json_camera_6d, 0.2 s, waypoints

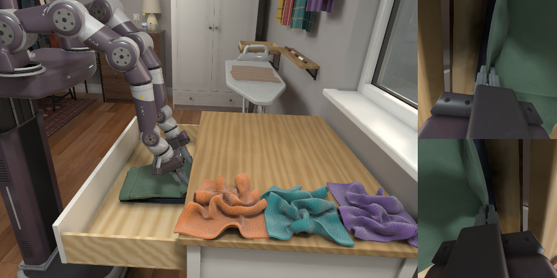R -93 157 1078, 46 76 45, 89 -38 -26, 9. L -89 92 1218, 44 87 24, -90 40 20, 8. Base. Camera 680, 3 -90 -43
{"right": {"position": [-0.093, 0.157, 1.078], "rotation": [0.026, -0.523, 0.852, 0.887, -0.381, -0.261], "gripper": 0.009}, "left": {"position": [-0.089, 0.092, 1.218], "rotation": [-0.081, 0.304, -0.949, -0.895, 0.396, 0.203], "gripper": 0.008}, "base": [0.000, 0.000, 0.000]}

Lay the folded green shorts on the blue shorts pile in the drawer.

{"right": {"position": [-0.091, 0.158, 1.077], "rotation": [0.029, -0.523, 0.852, 0.881, -0.390, -0.270], "gripper": 0.005}, "left": {"position": [-0.087, 0.093, 1.220], "rotation": [-0.080, 0.305, -0.949, -0.893, 0.400, 0.204], "gripper": 0.005}, "base": [0.000, 0.000, 0.000]}
